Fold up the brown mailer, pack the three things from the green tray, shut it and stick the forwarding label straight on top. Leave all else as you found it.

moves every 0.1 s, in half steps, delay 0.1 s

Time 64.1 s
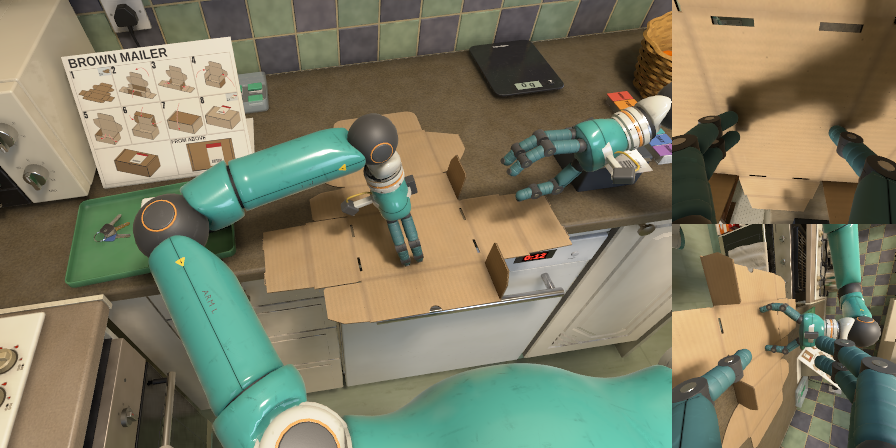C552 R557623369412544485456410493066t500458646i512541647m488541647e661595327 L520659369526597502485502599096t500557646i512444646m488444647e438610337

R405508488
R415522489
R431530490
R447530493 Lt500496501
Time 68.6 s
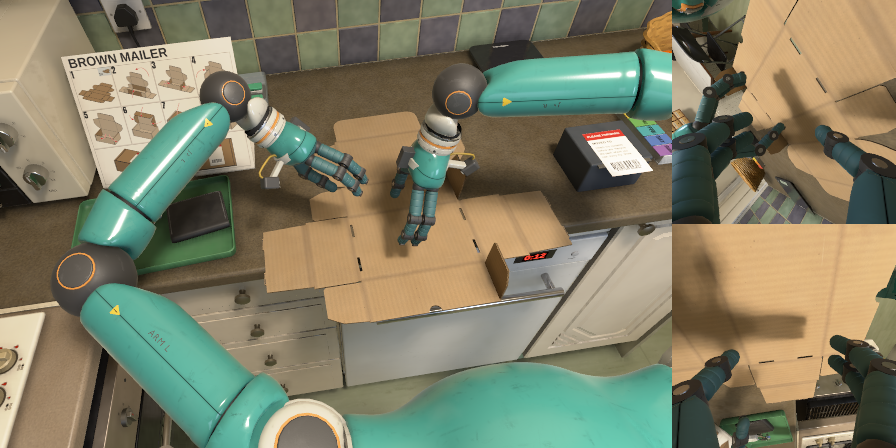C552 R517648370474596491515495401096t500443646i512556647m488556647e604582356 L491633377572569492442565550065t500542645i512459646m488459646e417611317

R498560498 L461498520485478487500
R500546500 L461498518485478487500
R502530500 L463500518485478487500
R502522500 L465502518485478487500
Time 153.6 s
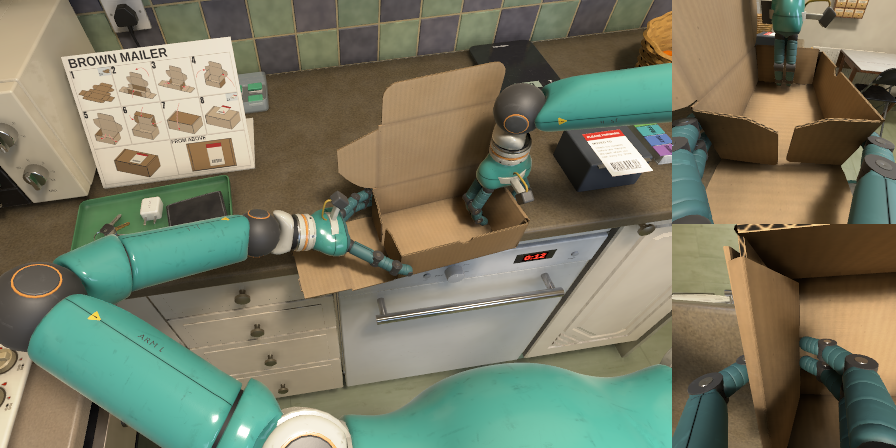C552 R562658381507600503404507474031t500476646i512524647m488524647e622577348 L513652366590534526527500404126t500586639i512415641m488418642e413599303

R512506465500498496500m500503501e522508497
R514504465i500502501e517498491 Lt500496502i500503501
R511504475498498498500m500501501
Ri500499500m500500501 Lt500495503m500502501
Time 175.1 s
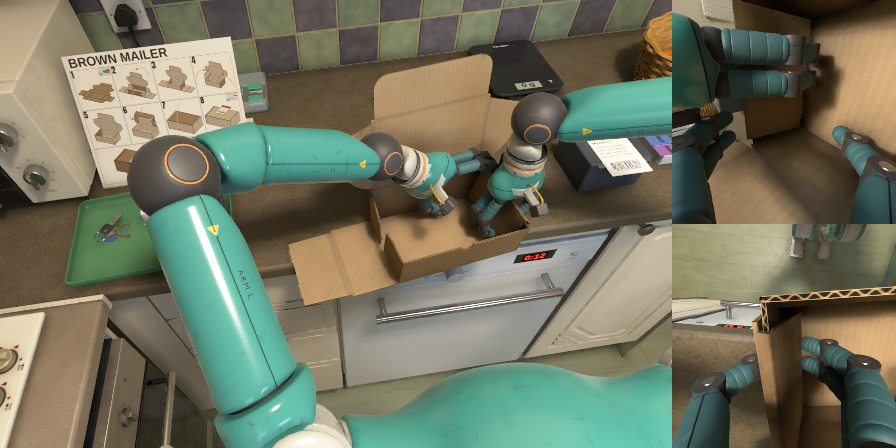C552 R564657374506600502404506473026t500482643i512525647m488525646e627578346 L549648385571564529438577483105t500561646i512439647m488440647e450580330

hold
R502500502498500504500t500500502m500501500 Lt500506499
R500500502497500510500i500499500
R500500500497500512500t500501502i500499500 Lt500507499
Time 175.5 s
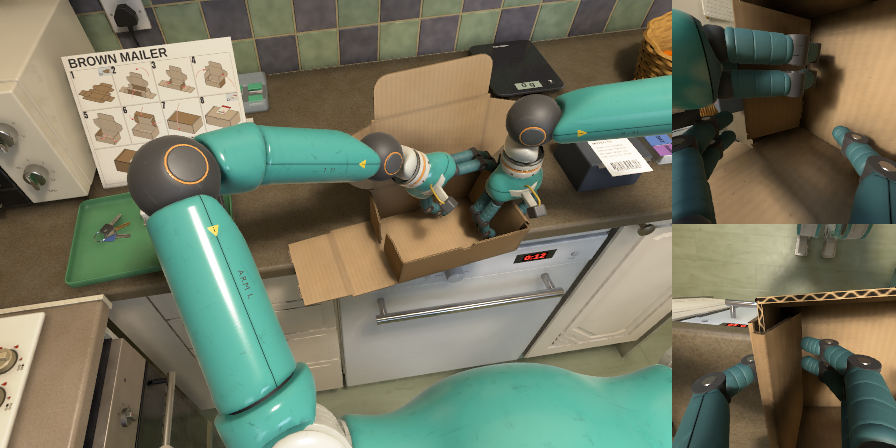C552 R564657374504600502404504473027t500482644i512525647m488526646e629579346 L549648385571564529438577483105t500561646i512439647m488440647e450580330

R502498500497500514500t500503501i500499500 L500508500
R502498500495500514500t500505500 Lt500507498
R500500500495500512500t500504498i500495499m500496499
R498500500497500512500t500512494i500488496m500489497
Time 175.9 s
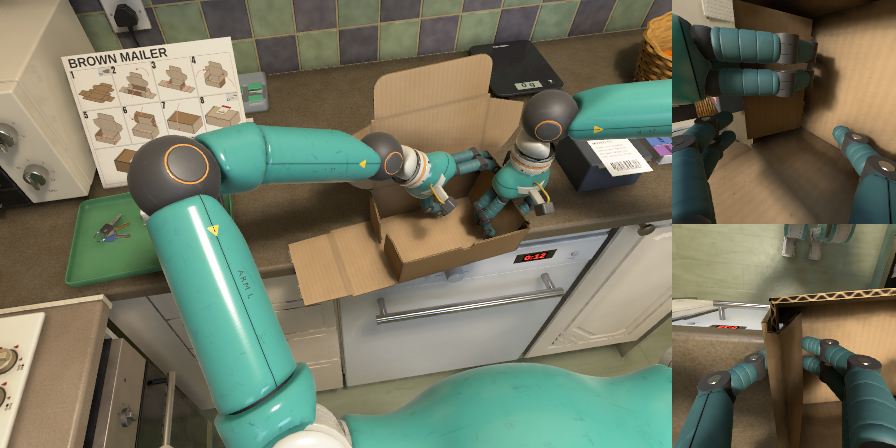C552 R564657374493600498404493473025t500484646i512526647m488527646e635582345 L549648385571564529438577483105t500562646i512439647m488440647e450580330

R498498500497500514500t500520489i500482494m500483495
R498498500497500514500t500522489i500484495
R498496502497498512500t500521490i500486496m500488497 Lt500506499
Ri500488496m500490497
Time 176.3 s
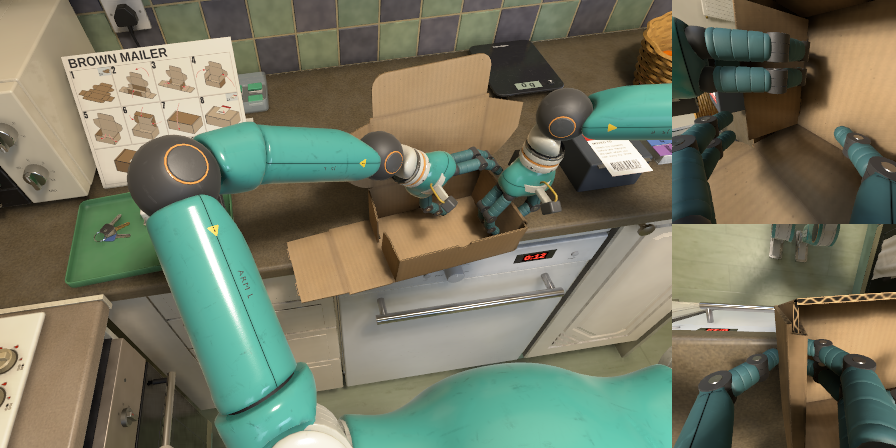C552 R564657374484599496405484474011t500489643i512517645m488517644e639585343 L549647385571564529438576483107t500563645i512439647m488440647e450580330

R496496502500500504500i500487496m500490497
Rm500490497 Lt500504500
hold
Rt500518491
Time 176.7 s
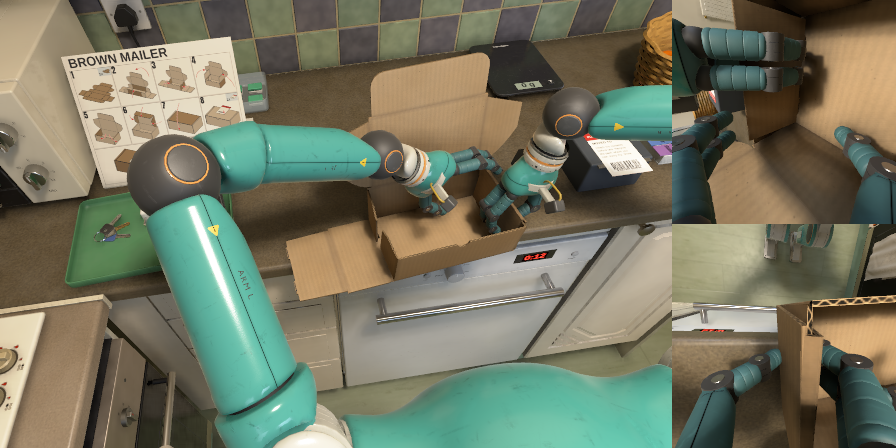C552 R564657374482598495405481474009t500490643i512516645m488516645e640585343 L549647385571565529437576483106t500563645i512439647m488440647e451580330

hold
Rt500521489i500485494m500488495
R496496502498500504500t500523487i500483493m500485494
R498496502496500508500t500525486i500481492m500484493 Lt500504500
R498496502499500510500m500484493
R498496502499500510500
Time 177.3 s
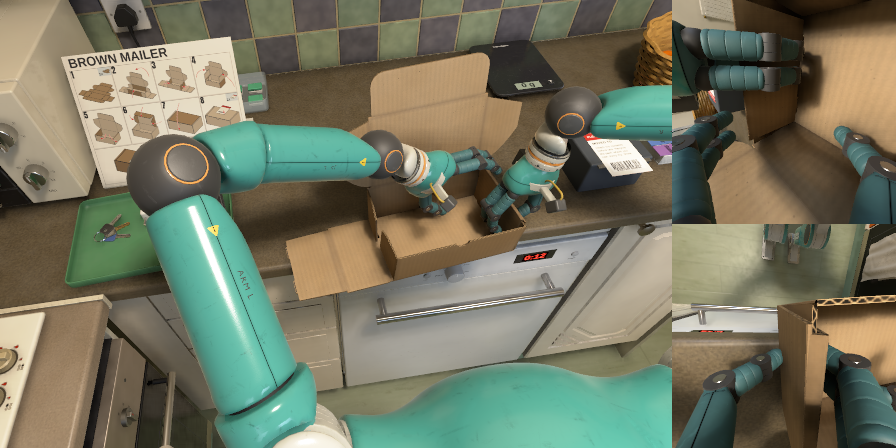C552 R565657374479597494406478474005t500493643i512515645m488515645e642587342 L549647385570565529437576483106t500563646i512439647m488440647e451580330

R498498502498500508500 Lt500503499
R498498502498498506500t500522487i500482492
hold
R498498502500500502500
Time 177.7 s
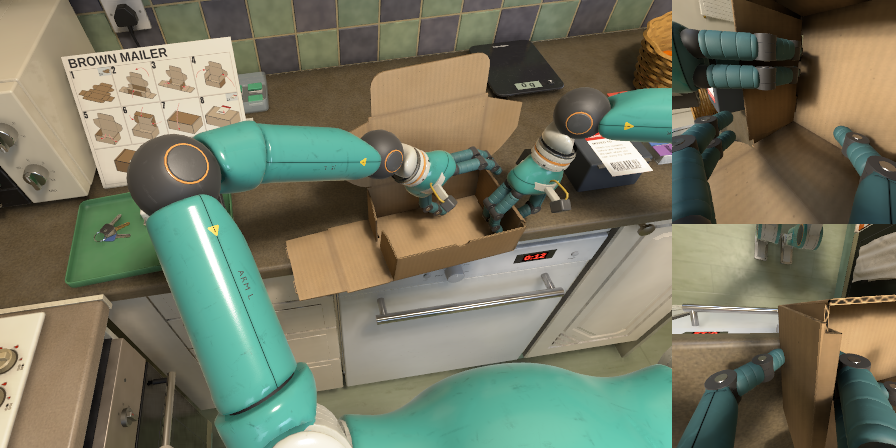C552 R565657374474596492407473474004t500494642i512515645m488515645e644588342 L549647385570565529437576483106t500562645i512439647m488440647e451580330

hold
hold
hold
R496498500502500498500 L500502498496500506500t500503500
R496498500504500494500 L498496498493500516500
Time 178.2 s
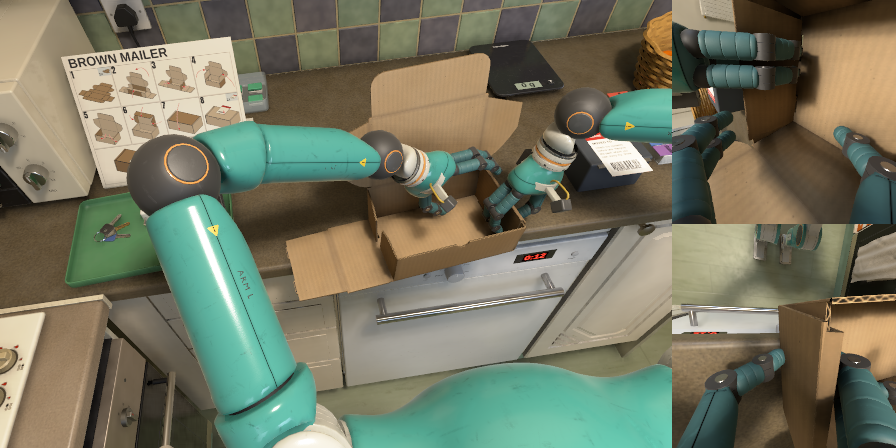C552 R565657374474596492407473474004t500494642i512515645m488515645e644588342 L548648385570566529437575483105t500562645i512439647m488440647e452579329

R498500500503500490500e482482503 L496488498493500520500
R500502500501500490500t500520489i500481492m500483493 L496484498493500520500t500499500
R498502500501500490500 L496484498493500524500t500497500
R500504500503500490500 L496486500492500529500
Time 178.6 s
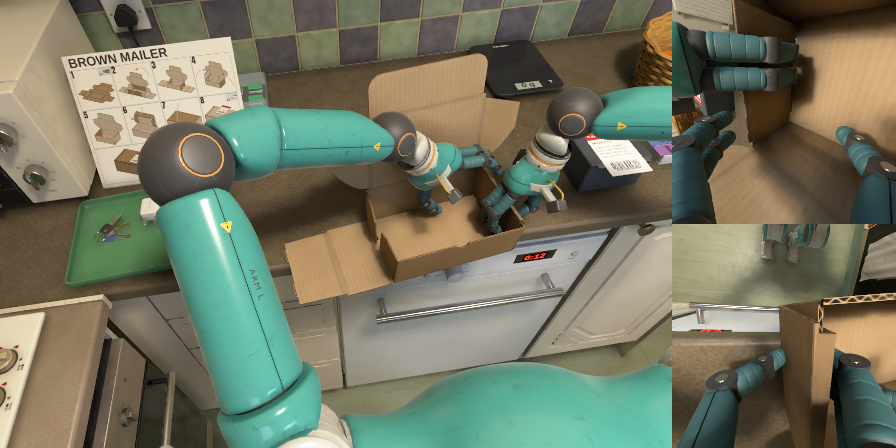C552 R564657374481598495406480474004t500494643i512515645m488515645e640585343 L547646384559577524425563479108t500564645i512439647m488440647e459572328

R500504500504500492500 L496486498492500529500
R500504500504500492500 L496486498492500529500
R498504500503500490500 L496486500492500529500
R498504500501500490500 L498488500492498527500
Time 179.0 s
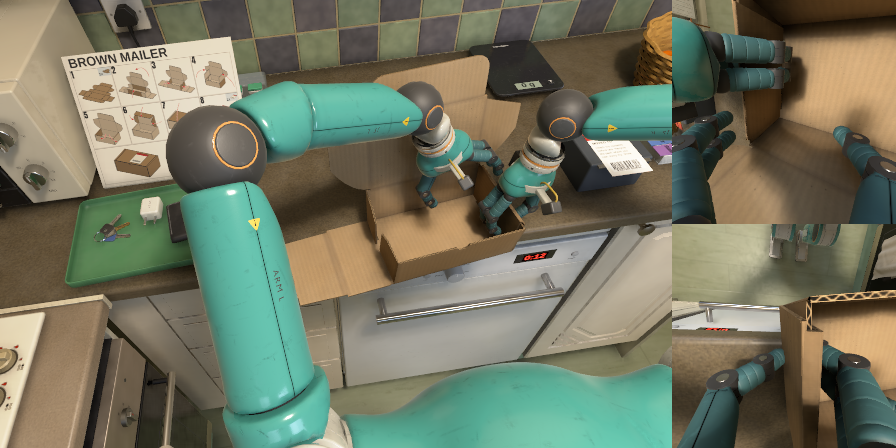C552 R564658374488599497404487473004t500494643i512515645m488515645e637583344 L546643384540590519414544476105t500562645i512439647m488440647e469568327

L498492500495498516500
R500506500500500498500 L498498500498500506500
hold
hold
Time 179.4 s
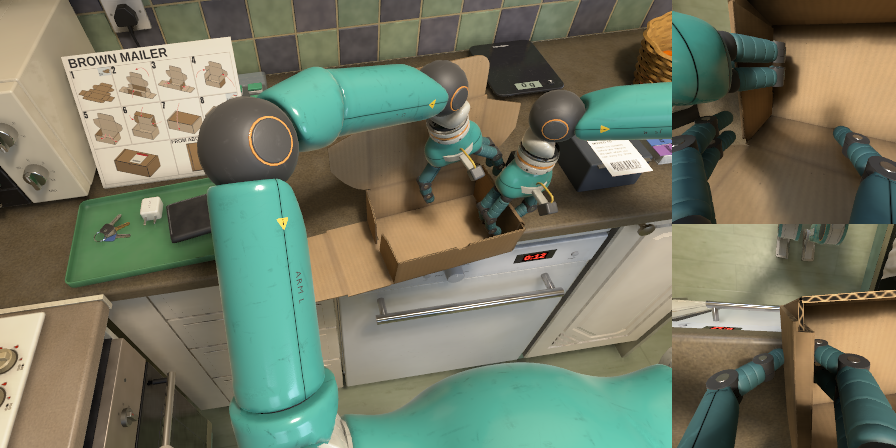C552 R564658374491600498404491473004t500494643i512514645m488515644e635582344 L545641383531594516410534474105t500562645i512439647m488440647e473567327

R500508500t500519489i500484493m500486494
R500510500t500516491i500486494m500488495
Rt500513493i500488495m500490496
R500510500t500511494i500490496m500492497
Rt500510495i500491497m500493498
hold
Rt500509496i500492497m500494498
L498502500500502500500
Rt500508496 L494504500500504500500
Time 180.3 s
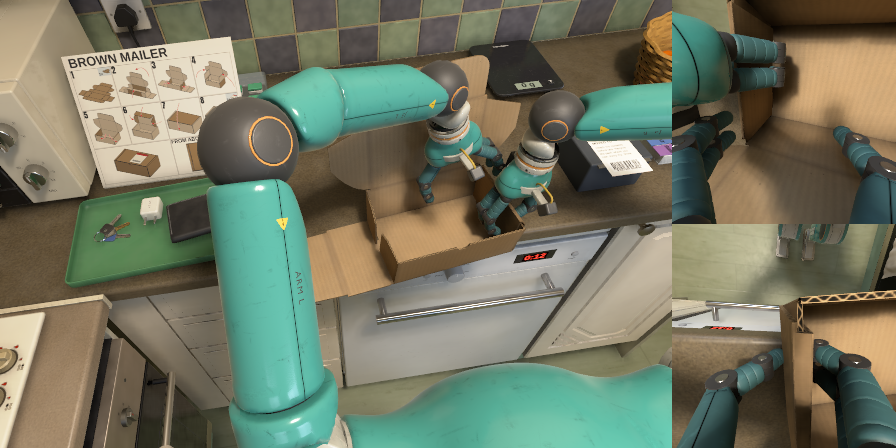C552 R564658374491600498404491473005t500493643i512515645m488516644e635582344 L545641383531594516409534475105t500562645i512439647m488440647e473567327

L490506503500504500500
Rt500508497i500492498 L490506503500504500500
Rm500494499 L496510500
L500514500
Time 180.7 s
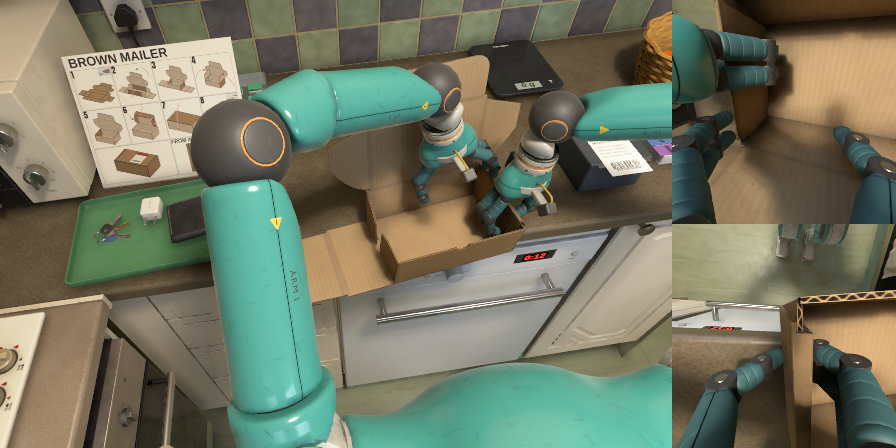C552 R564658374491600498404491473006t500493643i512515645m488516644e635582344 L543643383531594516409534477105t500562645i512439647m488440647e471568327

L498516502
L498514502
L498514500
L500518500
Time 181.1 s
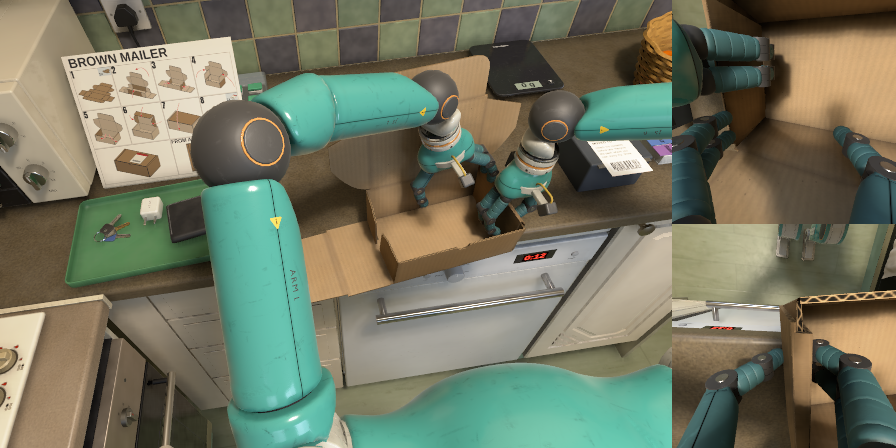C552 R564658374491600498404491473006t500493644i512515645m488516645e635582344 L543645383532593516409535477107t500562645i512437646m488439647e471568328

L500522500
L498524500i500504501
L498522500i500507502
Li500509503m500506501
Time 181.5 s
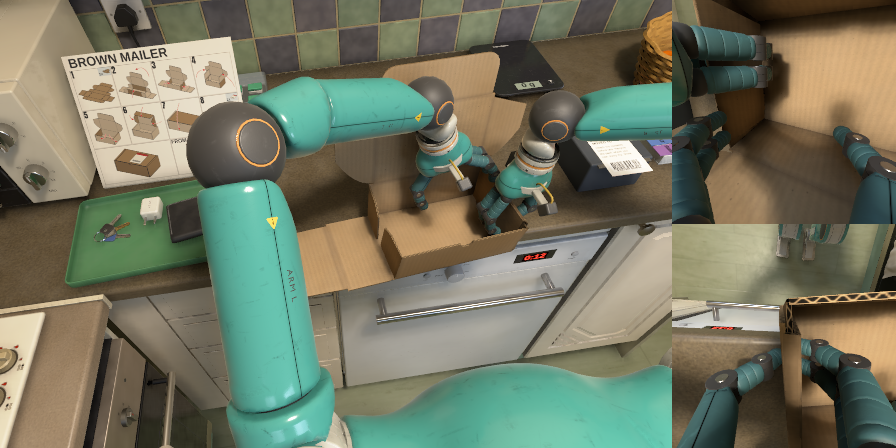C552 R564658374491600498404491473006t500492644i512515645m488515645e635582344 L543647383534593517410537478111t500562645i512433644m488434646e470569328

Li500511503m500508501
Li500512503m500509501
Li500513504m500510502
Li500514504m500510502
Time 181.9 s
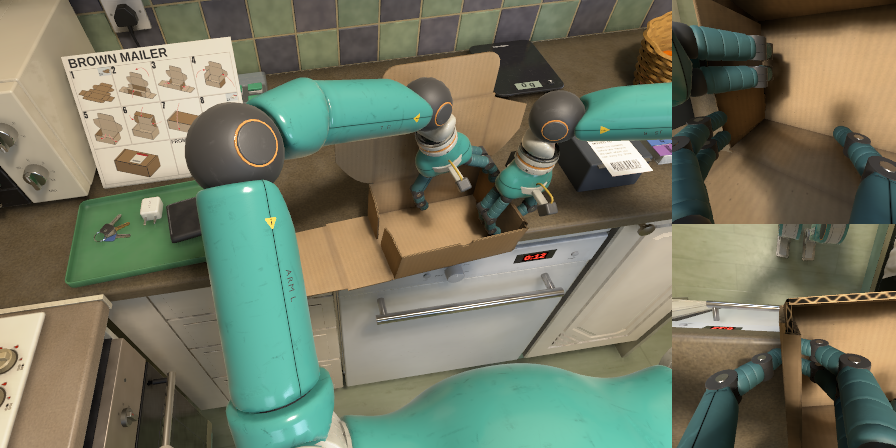C552 R564658374491600498404491473006t500492644i512515645m488515645e635582344 L543646384535592517410538478110t500562645i512434645m488435645e469569328

Li500514504m500510502
L498516500i500515504m500510502
L498514500m500510502
L498512500i500515503
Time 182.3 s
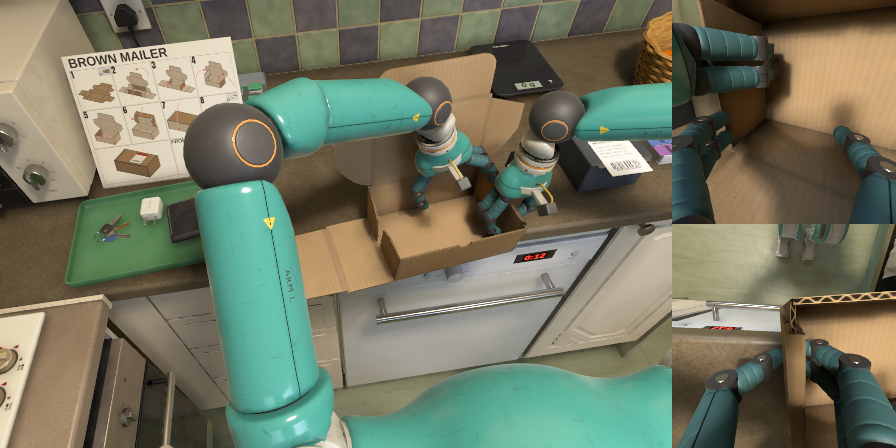C552 R564658374491600498404491473006t500493644i512515645m488515645e635582345 L543646383535592517410538478107t500562645i512437646m488438646e469569328

L498512500i500514503m500509501
hold
L498514500
Li500512502m500506501
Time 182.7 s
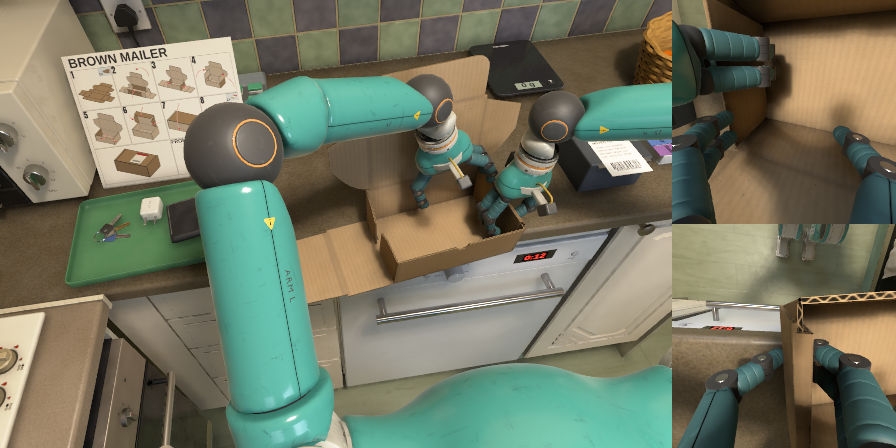C552 R564658374491600498404491473006t500493644i512515645m488516645e635582345 L543645383534592516410538478103t500562645i512440647m488443647e469569328

Lm500502501
Rt500506497i500495498m500495498 Lm500495500
Rt500502499i500498499m500498499 Lm500494499
Rt500499500i500501500m500501500 Lm500495499
Rt500498500i500502500m500502500 Lm500496499
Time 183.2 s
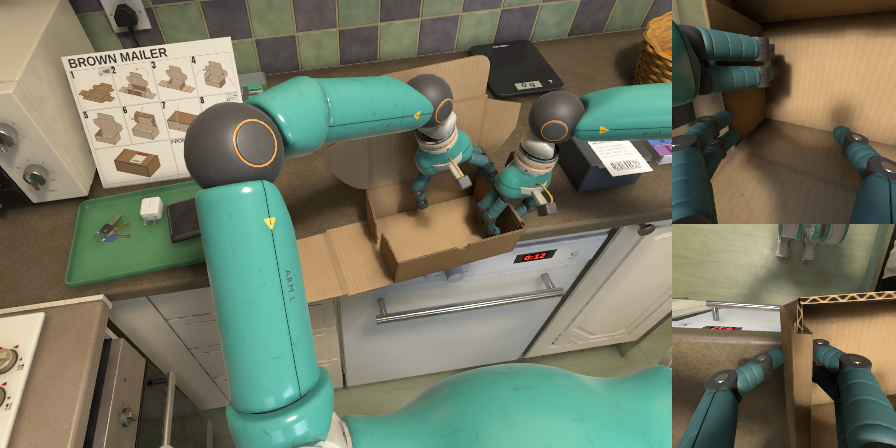C552 R564658374491600498404491473007t500492644i512516645m488517645e635582345 L543645383534593516410537477104t500562645i512439647m488443647e469569328

Rt500497500i500502500m500503500 Lm500496499
R502506500i500502500 Lm500495499
Rt500498500m500501500 Li500514502
Lm500494499
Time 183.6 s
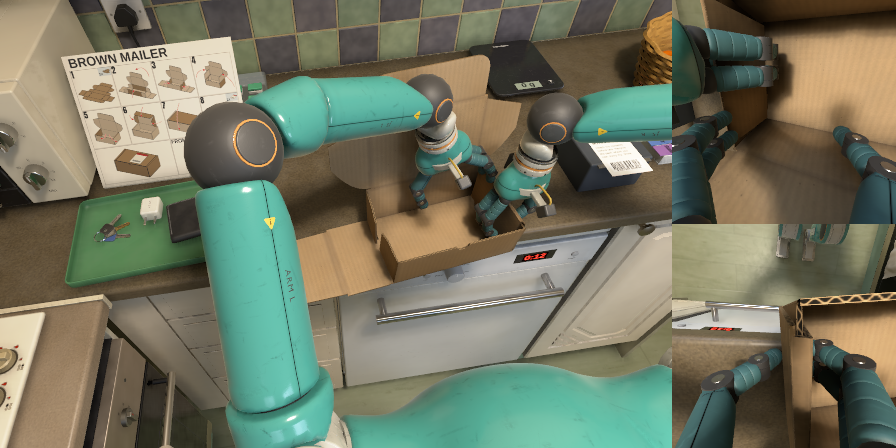C552 R564659374491600498404491473014t500489644i512520645m488520645e635583345 L543645383534593516410537477105t500562645i512438647m488442647e469569328

Li500515502
Lm500494499
R500500502 Lm500493499
R500498502 Li500516502
Ri500498499 Lm500492498
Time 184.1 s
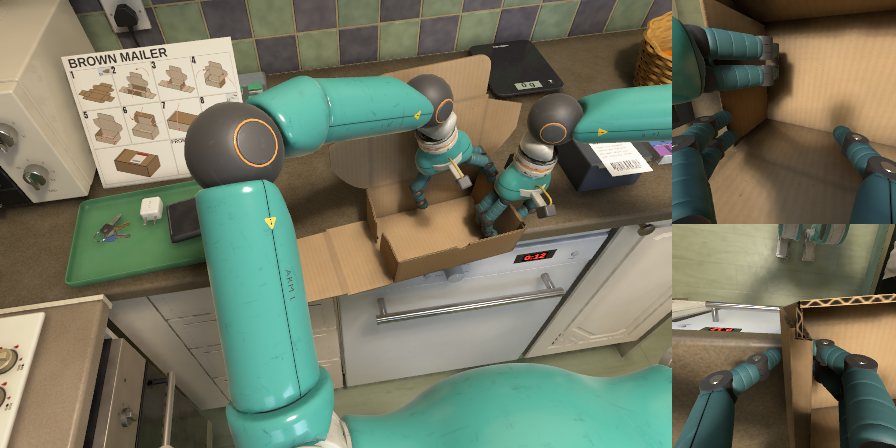C552 R564659374491600498404491473016t500488644i512521646m488521645e635583345 L543646383534593516410537477105t500562645i512437646m488441647e470569328

Li500517502
Rm500499499 Lm500492498
Rm500498499 Li500518502m500492498
Li500519502
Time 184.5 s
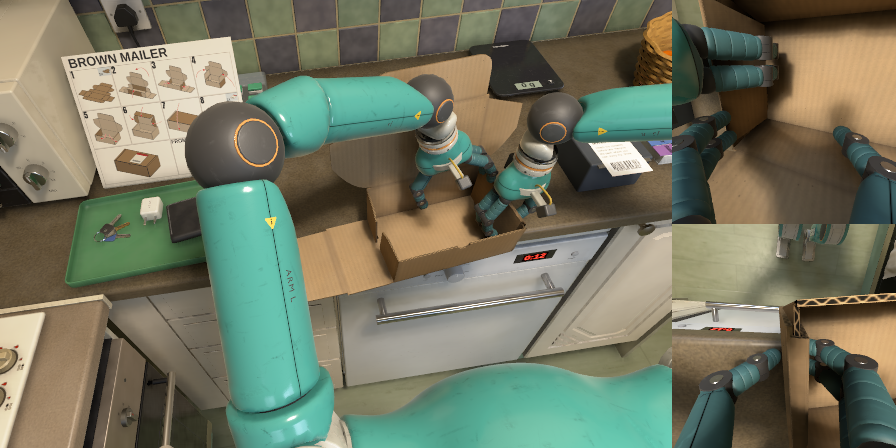C552 R564659374491600498404491473016t500488644i512520645m488521645e635582345 L543646383534593516410537477106t500562645i512437646m488441647e470569328

R502500502 Lm500491498
R502494502 Li500519502
R502488502i500498500 Li500520502
R502486502m500498500 Lm500490498
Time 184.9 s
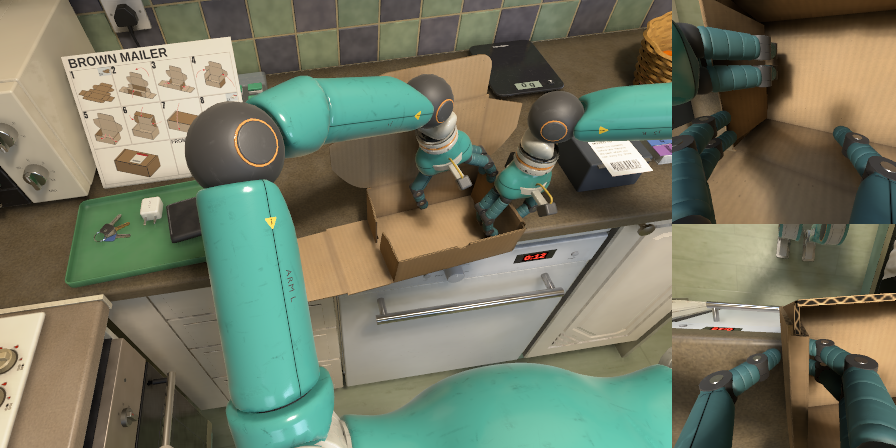C552 R564657374491600498404491473015t500488644i512520645m488521645e635582344 L543646383534593516410537477106t500562645i512437646m488441647e470569328

R502486502 Li500521502
R502486502i500497499
R502488502 Lm500489498
Li500522502
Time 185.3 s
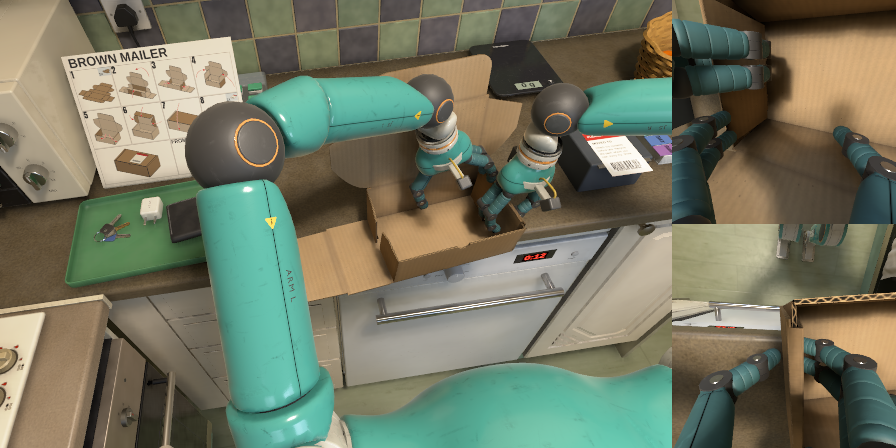C552 R564654374491600498404491473015t500488644i512520645m488520645e636581344 L543646383534593516410537477106t500562645i512437646m488441647e470569328

R500498502
Li500523502m500488498
hold
Rt500500502i500502501m500502501 L498510500t500504500i500520503m500484497
Rt500501502i500503501 L496496498t500512500i500510506m500475495
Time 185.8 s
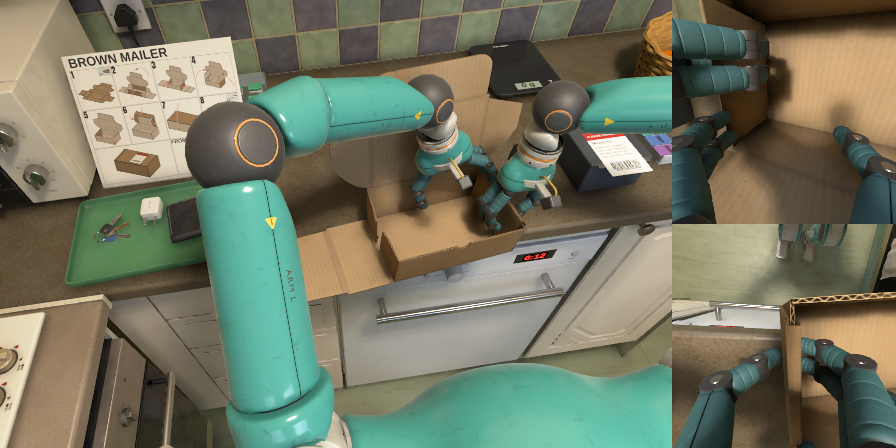C552 R564654374491600498404491473015t500488644i512520645m488520646e636581343 L543646383534593516410537477107t500563645i512437646m488440647e470569328

Rt500498501i500502501 L492478496498500500500t500520496i500499504m500466489
Rt500503498i500496499m500496499 L473458488497498488500t500521492i500483496m500478489
R498500500t500510494i500490497m500490497 L457444479494494474500t500523485i500466485m500482487
Rt500518490i500485495m500484495 L442448471494492468500t500521484i500464481m500487490
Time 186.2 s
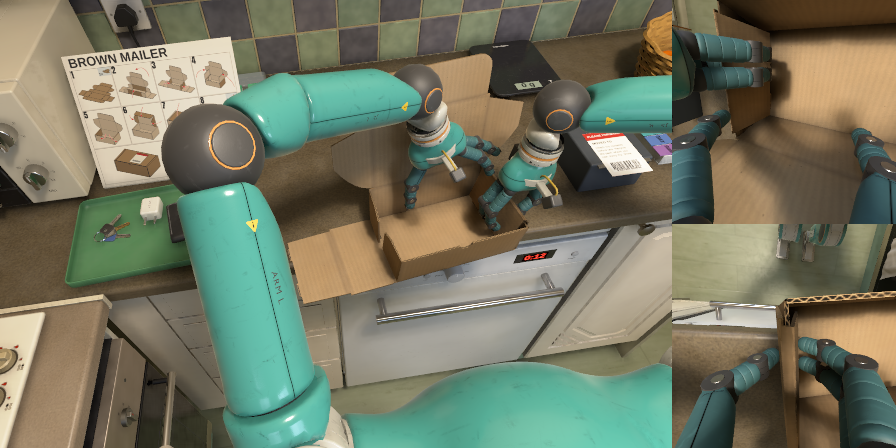C552 R565654374491600498404491473014t500489644i512520646m488520646e636581343 L538637381542589515414545474126t500587638i512424645m488406635e459568323

Ri500487496 L436456468494492464500t500515487i500474483
Rt500513494i500489497m500489497 L432466466494492464500t500508493m500496497
L428476464494490464500
Ri500489497m500489497 L426482460494492462500
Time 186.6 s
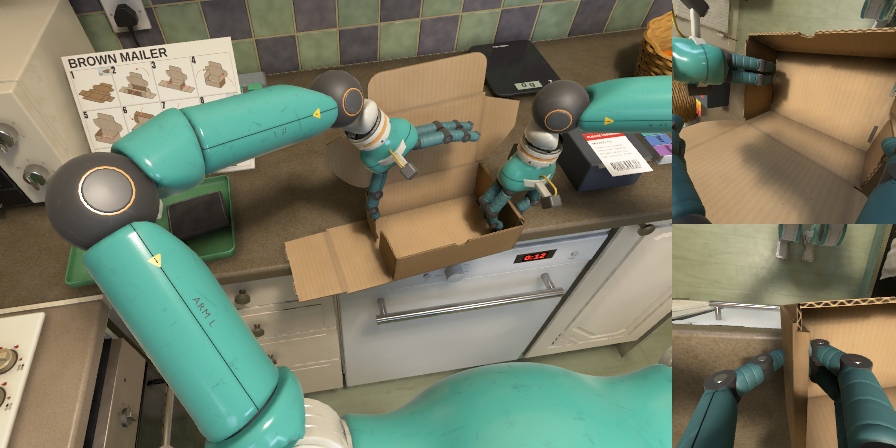C552 R564654374491600498404491473004t500494642i512515645m488515645e636581344 L523629373564575516432565466126t500602626i512401631m488397629e434574312

Rt500513494m500488496 L424484460494492462500i500497498
Ri500488496 L424486462494492464500
L428488464492492466500
L438496468488490469500
